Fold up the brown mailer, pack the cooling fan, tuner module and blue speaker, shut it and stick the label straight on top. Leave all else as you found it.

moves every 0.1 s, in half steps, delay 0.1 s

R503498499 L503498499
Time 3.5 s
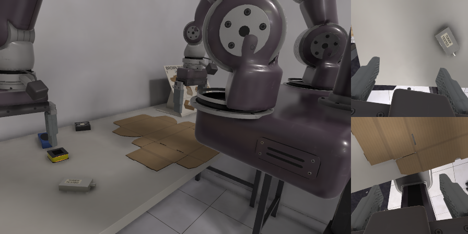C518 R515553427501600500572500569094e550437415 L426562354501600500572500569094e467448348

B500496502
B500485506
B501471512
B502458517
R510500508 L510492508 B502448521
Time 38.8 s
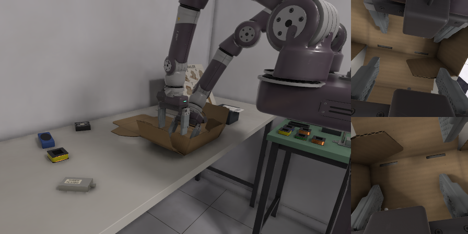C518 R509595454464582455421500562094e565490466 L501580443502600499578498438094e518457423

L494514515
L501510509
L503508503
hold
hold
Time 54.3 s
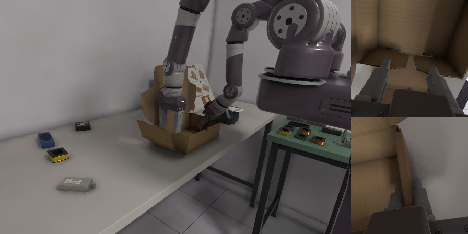C518 R535592496456583534562501578015e563475474 L500580446499600500578501437061e519459423

hold
R502500501500500500500
R502500501500500500497
R502498501500500500493
hold
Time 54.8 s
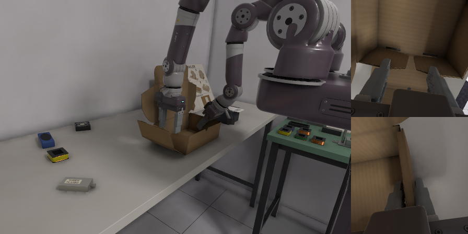C518 R535592496456583534562500579019e563475474 L500580445500600500578500437061e519459423

R500498500
R500498500501500498491
R500498500501500498491
R499500497503500499493
R499500497502500501493
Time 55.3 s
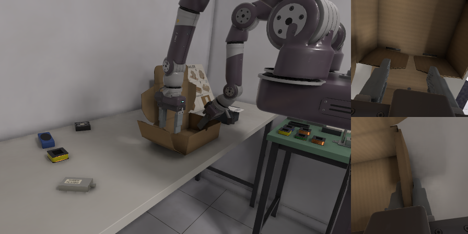C518 R536592496456583534562500579014e563475474 L500580445500600500578500437061e519459423

R499498497500500500493
R497498497500500500493
hold
hold
R499502497500500500508
R499506497
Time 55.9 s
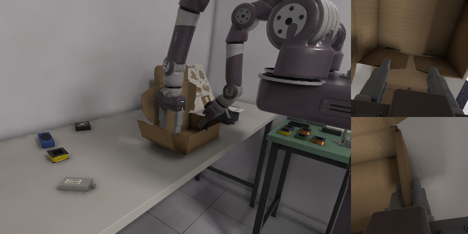C518 R536592496456583535562500578013e563475474 L500580445500600500578500437061e519459423

R501516498
R501524498
R501526498
R501526498499500502510
R498526499500500504504
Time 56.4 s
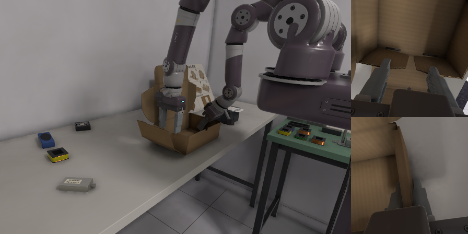C518 R536593496457584535562499578014e562476474 L500580445500600500578501437061e519459423

hold
R497524501
R497522501
R497512501
R499502502
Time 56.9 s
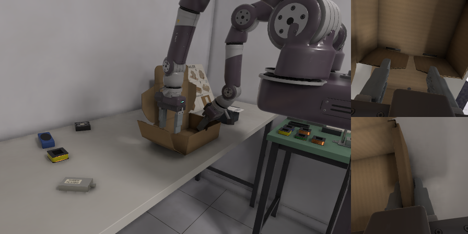C518 R536594495458585532562501578018e562476475 L500580445500600501578501437061e519460423

R499500502
hold
R498504499505500504500
hold
R500506500
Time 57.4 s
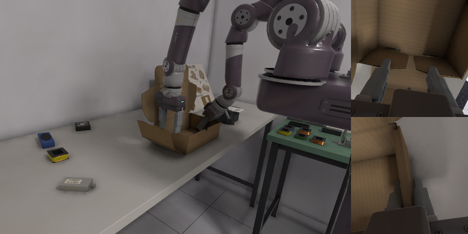C518 R536593496457584534562500578018e563476474 L500580445500600500578500437060e519459423

L502506494
L502478494500498500500
L502446490500494500500
L498438484502484501500
L498452473500474500500
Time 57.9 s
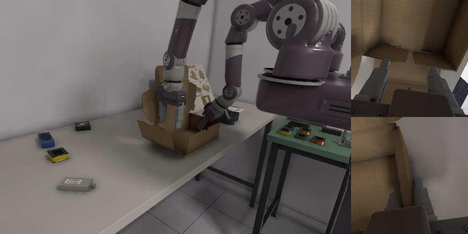C518 R536593496457584534562500579018e563476474 L500573444500600500580501440062e520455421

L497464471500468500500
L495466470500468500486
L495466468498468499500
L497464469498468499488
L497464469500468500500
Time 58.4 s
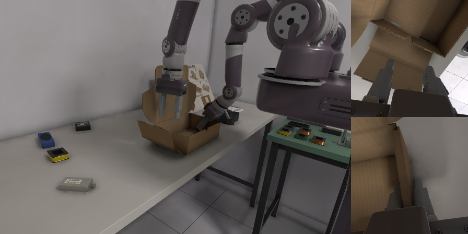C518 R536593496457584534562500579018e563476474 L499563436500600500594501465037e521445414

L497468471500470500500
L498480482500482500500
L500494494
L501500498498500499500
L500500500498500499477
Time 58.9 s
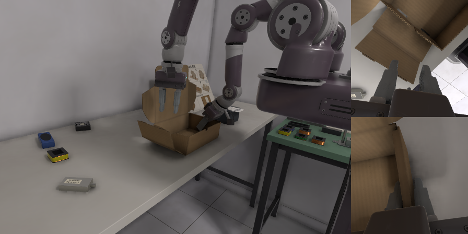C518 R536593496457584534562500579018e563476474 L498558431499600501598501482037e522439408

hold
hold
hold
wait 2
L499500497502498501500
L488504493502490505500
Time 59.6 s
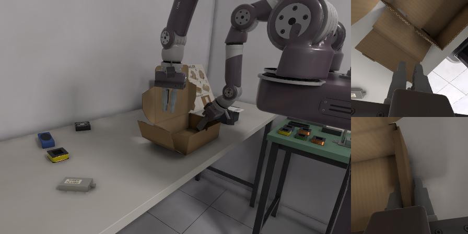C518 R536593496457584534562500579018e563476474 L498558431500600500598500482014e522439409

L468510483506476511500
L446514472512462518500
L432516465520448521500
L429516463530438523500
L434512465539434520500
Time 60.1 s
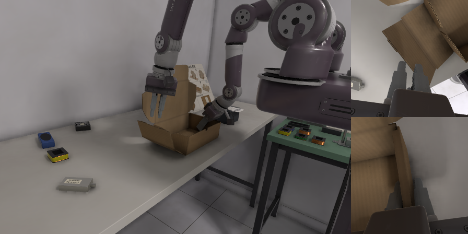C518 R536593496457584534562500579018e563476474 L486562425485599509598513515014e518441404

L446504468547432512500
L459498478553436502500e461512452
L475492486555442498500e471514454
L490488492550452492500e478512459
L498486495540464490500e481510467
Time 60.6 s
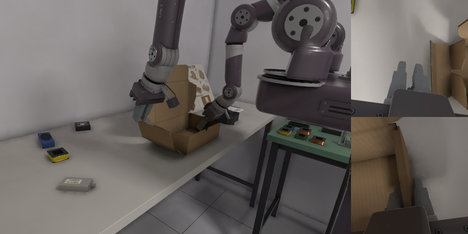C518 R536593496457584534562500579018e563476474 L475562419468587537572497569014e508444394

L501490498529478492500e487508478
L503494499514490497500e494504489
hold
L502498501
L502500501500500500500
hold
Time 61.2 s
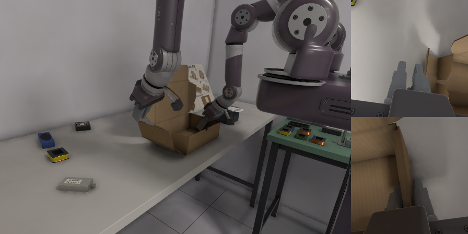C518 R536593496457584534562500579018e563476474 L475561419466581547561481577014e505445389

L503528499
L503570497500502500500
L509578504503502497500
L521552517510500491504
L531522531518500486500
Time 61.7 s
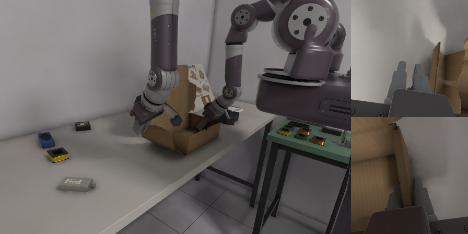C518 R536593496457584534562500579018e563476474 L476573420468581549561478576014e500456390

L536502540527500481515
L537502543530500479500
L537514543528500479516
L541524548523502481500
L544518552518502486500
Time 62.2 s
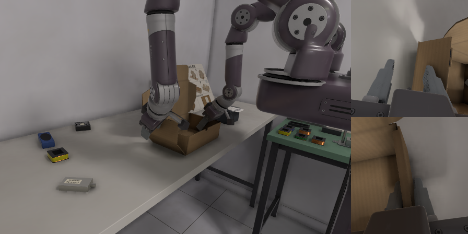C518 R536593496457584534562500579018e563476474 L485577430481573566554451569049e496464392

L548512553512502492500
L548510553
L544508552491500505500
L540504546478500517500
L535502537470502522500
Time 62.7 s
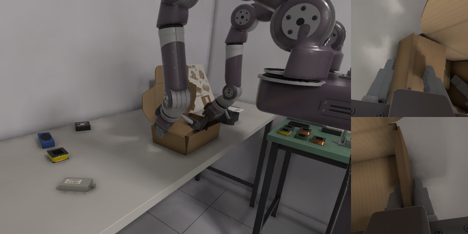C518 R536593496457584534562500579018e563476474 L496579444482571569553448567049e501470405

L529500529467502524500
L521500519476500518500
L510500508487500510500
L503504499488500508500
L501508498479500515500
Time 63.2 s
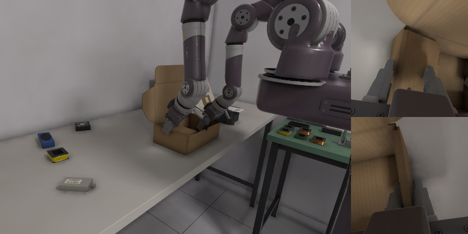C518 R536593496457584534562500578018e563476474 L500579450471579554560471575049e516465420

L503512499472500521500
L503512499472500523500
L501518496476500518500
L500526496485500511500
L498532495491500505500
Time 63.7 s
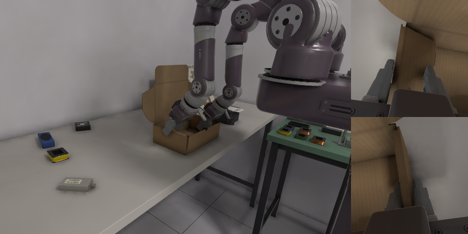C518 R536593496457584534562500578018e563476474 L500583449458583537563497578050e525465428

L498542495496500500495
L496540499
L499536497500500500497
L497526492
L491510486502500501497
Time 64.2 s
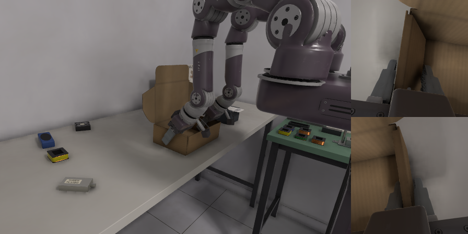C518 R536593496457584534562500578018e563476474 L500592449457583535563500578042e524475430

L488498482
L490496483
L492496488499500502484
hold
L496498494497498501490
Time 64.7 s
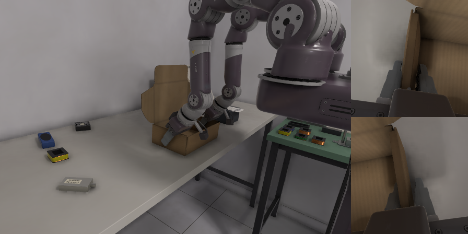C518 R535593496457584534562500578020e562476474 L498593446457583536563499577027e522476428

L498498495497498501489
L498500495497500503490
L501500498497500503490
L504500501499500502492
L505500504499500502492
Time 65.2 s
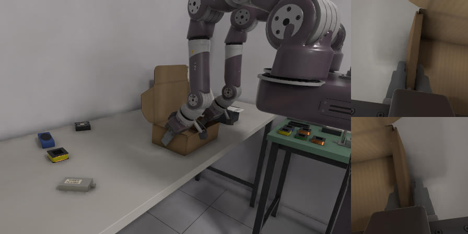C518 R535593496457583534562500579019e562476474 L497593446457583535562499578015e521475428

L503500503499500504492
L503500503497502503493
L503500503499502502493
L504500501500502500493
hold
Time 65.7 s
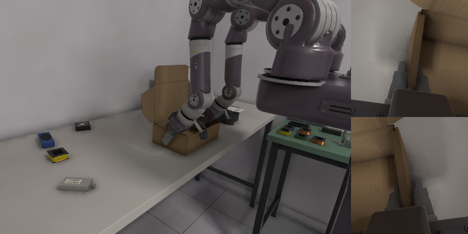C518 R535593496457584534562500578018e562476474 L497593446456583534562500579013e522475429

hold
L504504501500502500508
L502508501
L503518499
L503524499
L502528501
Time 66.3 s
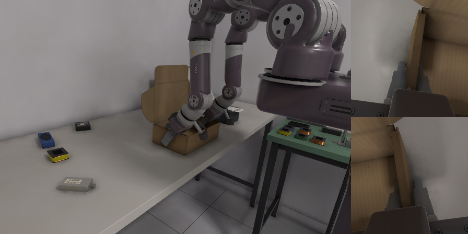C518 R535593496457584534562500578018e562476474 L497594446457583534562500579014e522476429

L502526501503504503510
L499526502505504504504
L498526499
L497526501
R499500502500500500500 L499500502500500500500
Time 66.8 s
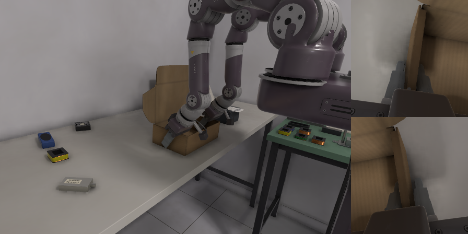C518 R535593496457584534562500578019e562476474 L498595446459585533562499578018e521476428

hold
R497500501
hold
hold
R513478494501500503512 L500476496504500506512
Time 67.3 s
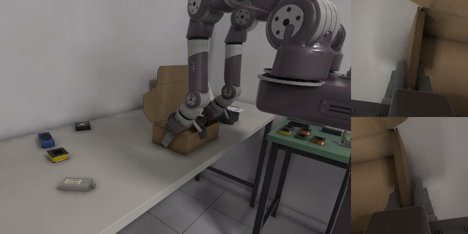C518 R535593496457584534562500578018e562476474 L498594446461586532562499578018e521475428

R523452492 L499448491505500509500
R519422490 L503416493505500509500
R513410490502500501500 L509408493504500506500
R507436492 L508436497
L503476499
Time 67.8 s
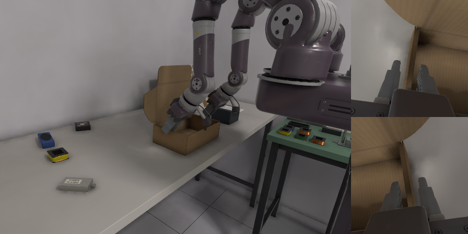C518 R539577494456583535562500578030e567462471 L499578444456583535562500578030e524462425

R497498501
L499500502
Re461502523
hold
R511480500496498500540 L497482490503502499540
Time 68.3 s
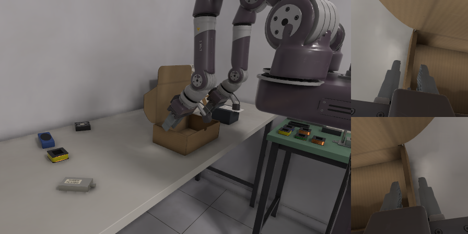C518 R538576494457583535562500578030e568459471 L498577445456583535562500578030e525460424

R525452503490496498540 L486456482506506496540
R548442515485498490540 L465450465507504494540
R571458526484502476500 L440470446500496496523
R585472536485504466500 L422490435494490498500
R588478539484504464500 L415496432490486498500
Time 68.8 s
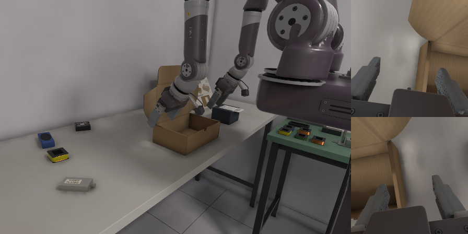C518 R548566497463589526562503579072e578447475 L491569437459583538563496577092e518452413

R590478540480502464500 L415494432487486499500
R590478540477502465500 L418494431487486499500
R582478539480502469500 L429494440489488500500
R559484530485500479500 L450498459492492499500
R539488520487500490500 L466498472494494500500
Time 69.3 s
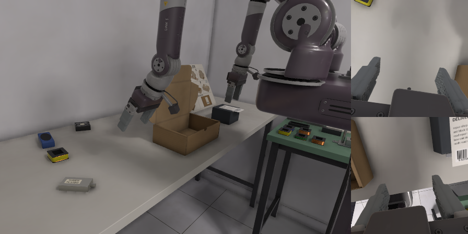C518 R570561506492599510563497578072e586437486 L470568420457587525554502584092e507450400

R533490513488500493500 L474496475496496500500
R534492511490500492500 L474496475496496500500
R533492513491500490500 L469496475496496499500
R548488521487500484500 L454498465494494498500
R571484528482500476500 L433496446491492496500
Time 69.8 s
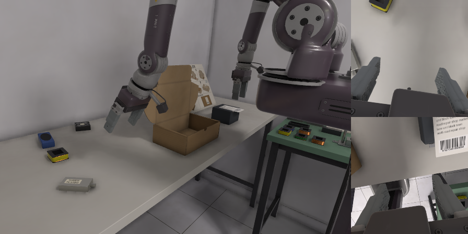C518 R579558511500600499562501578072e591435491 L462568414458588520551505586092e504450395

R563484525485500477500 L422494435491490494500
R532492512 L419492432491490494500
L434494444495492496500
L455496461501498496500
L468496472505500498500
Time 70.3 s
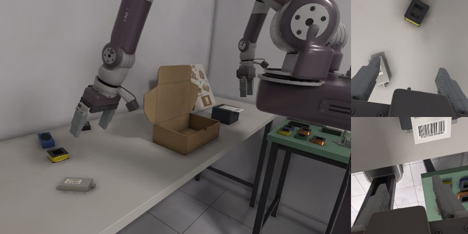C518 R590556515513599490562500578072e595436495 L442567398461591511545508589092e497452386

L473496476508500497500
Re492494514 L474494479508500497500e493504486
L476494480506502496500
L476496480506502496500
L486500486
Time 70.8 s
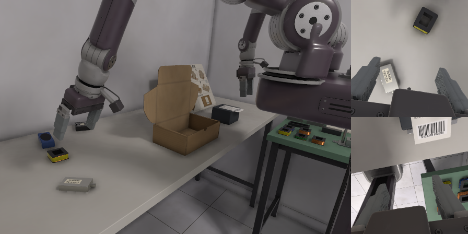C518 R590556515513599490562500578072e594435496 L435567393464592517546501589092e492453379

hold
hold
hold
hold
L503498499
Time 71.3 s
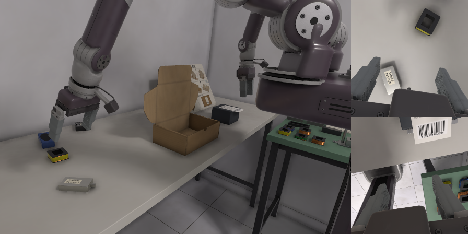C518 R590556515513599490562500578072e594435496 L433567392465592518546500589092e491454377

hold
hold
R503498499
L504498500
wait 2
L503498499 B500501498
B501504489
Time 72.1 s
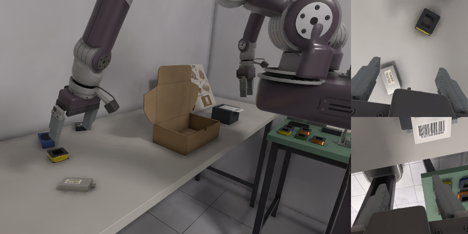C518 R590556515513599490562500578072e594435496 L434566392465592518546500589092e491454377

B502508476
B503513463
B504517451
B506521441
B507523433
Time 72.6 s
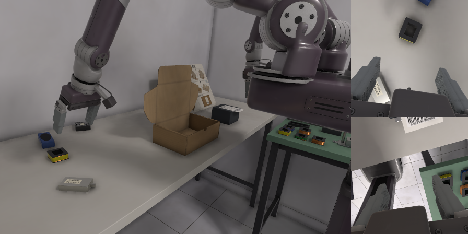C518 R598556513512599488570500571072e600435493 L430566406467592522555500583092e485454386

B507525427
B507526424
B508527423
B508526425
B507524429
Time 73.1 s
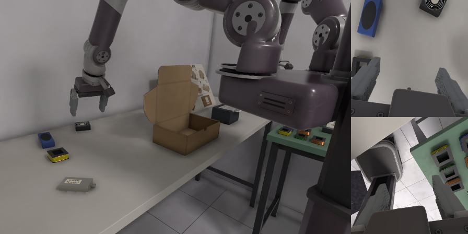C518 R616556504509599486585500553072e614435483 L427566440473592529573500568092e475454410

B506522436
B505520445
B504516455
B503511467
B502506481
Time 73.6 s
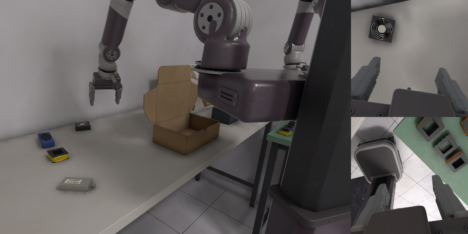C518 R630556491505599484595500531072e624435472 L431566474481592534587500549092e471454432

hold
hold
hold
hold
hold
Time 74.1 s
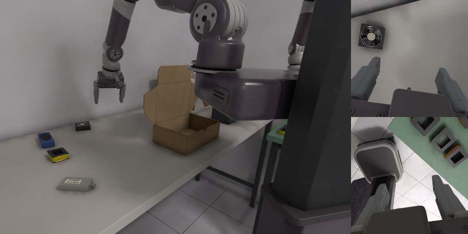C518 R633556488504599484596500526072e625435471 L433566481482592535589500545092e471454435

hold
hold
hold
L468506483
L434516470
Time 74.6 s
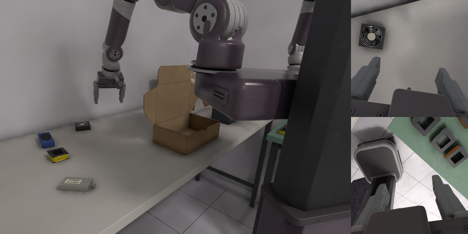C518 R633556488504599484596500527072e625435471 L433566480482592535590500545092e471454435

L422526469498500499500
L428534480
L437548497
L446558511
L453566520500498500500
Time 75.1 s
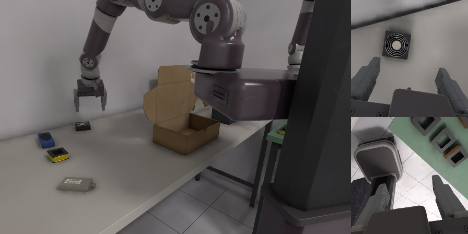C518 R632556488504599484596500527072e625435471 L414577476484593534590500544092e461467431

L459564522
L475540514499500502500
L491512505
hold
hold
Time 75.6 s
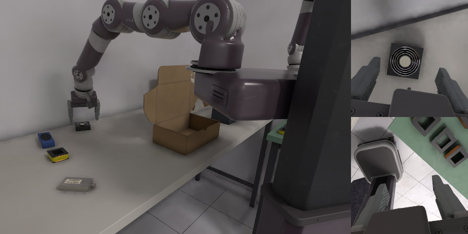C518 R632556488504599484596500527072e625435471 L407588479483593533589500545092e458486432

hold
hold
L500498500
L501498503
hold
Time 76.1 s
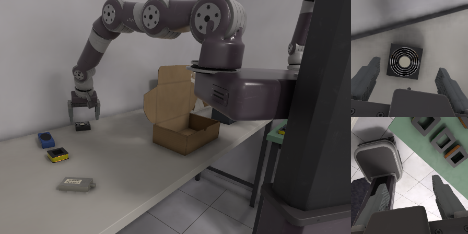C518 R632556488504599484596500527072e625435471 L407588480483593533589500545092e458486432

hold
hold
L493518497500498500500
L486536499
L487540501500498500500
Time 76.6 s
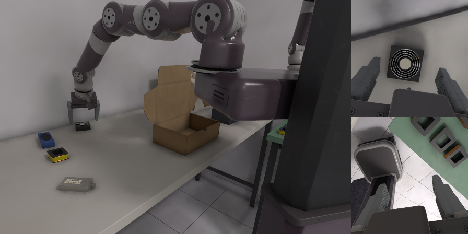C518 R633556488504599484596500527072e625435471 L406591480483593533589500546092e458488432

L491528505502498501500
L499514504
hold
L503498499
L501498498500500500460
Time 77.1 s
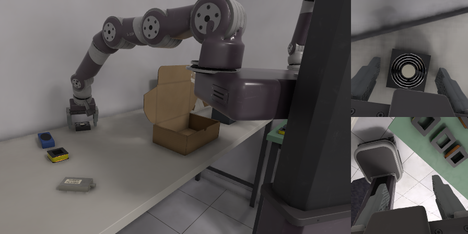C518 R632556488504599484596500527072e625435471 L404596481483593533589500546092e458498432

L501498498500500500460
L501496498500500500460
L503498499500500500460
L503496499500500500490
L503496499500500500490
L503498499500500500490
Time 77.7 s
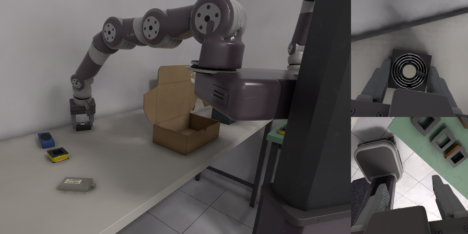C518 R632556488504599484596500527072e625435471 L404596481483593533589500546059e458498432

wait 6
L501496496
hold
hold
hold
L506454496
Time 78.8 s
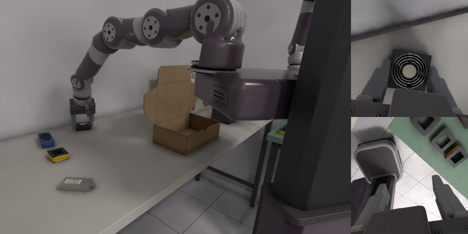C518 R632556488504599484596500527072e625435471 L404596481483593533589500546059e458498432

L511414489
L527398476496498499500
L543408461495496496500
L551416451493496495500
L555430447491496494500
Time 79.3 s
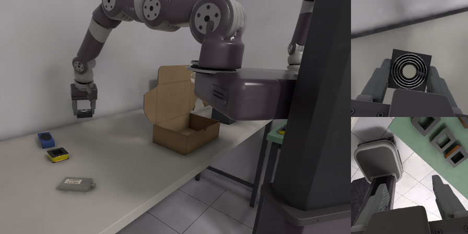C518 R632556488504599484596500527072e625435471 L409578477482593532588500548059e459474431

L562452441491496494500
L571472434493496495500
L576488427493496495500
L579496424491496494500
L582500423491496494500
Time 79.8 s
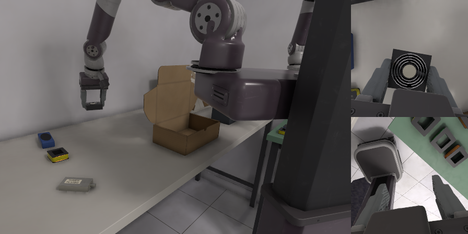C518 R633556488504599484596500527072e625435471 L425567461484595526586500551059e465452426

L583502421493494495500e520468478
Re499502502 L584504419493494495500e529478471
Re499498502 L587504416491496494500e541486462
Re501500503 L589502417491496494500e551490458
Re499500502 L585502420491496494500e554492457
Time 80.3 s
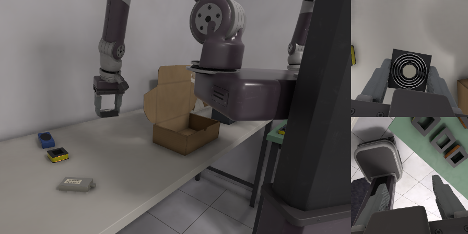C518 R632556488504599484596500527072e625435471 L445567442487597520584500555059e473445418

L584504423491496494500
L584504430492496493500
L584502449492494493500
L588502472490492492500
L594502502485492488500
